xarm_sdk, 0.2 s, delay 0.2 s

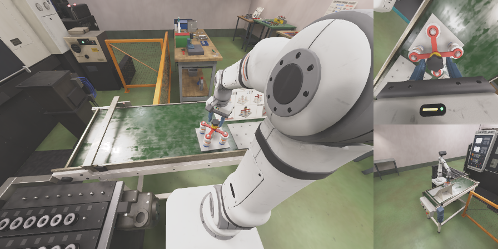R 412 -43 141, 0 0 -100, 67 75 0, 49. Base. Head -6 48. Camera 2 142 597, 66 -7 -74, -10 -100 0
arm.set_servo_cartesian([412.1, -42.9, 141.3, -179.7, -0.1, 138.2])
arm.set_gripper_position(376)
base.move(0.0, 0.0, 0.0)
head.move(-5.7, 48.1)

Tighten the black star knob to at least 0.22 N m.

arm.set_servo_cartesian([412.0, -43.4, 141.5, -179.7, -0.1, 138.0])
arm.set_gripper_position(57)
